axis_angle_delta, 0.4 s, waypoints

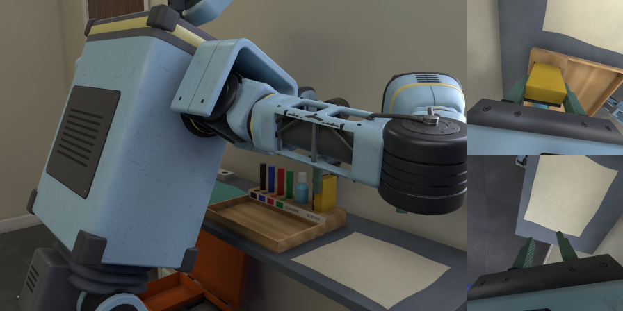R 322 -432 185, 0 0 -100, 86 50 0, 44. L 469 -139 116, 2 9 -100, -100 0 -2, 62. Base. Camera -399 -790 452, 62 75 -23, 77 -64 0

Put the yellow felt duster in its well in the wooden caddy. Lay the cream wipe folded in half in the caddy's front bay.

right position: 0.0 0.0 0.0
left position: 0.1 0.0 -2.2; rotation: -0.91 -0.41 -0.06 0.1; gripper: 5.8
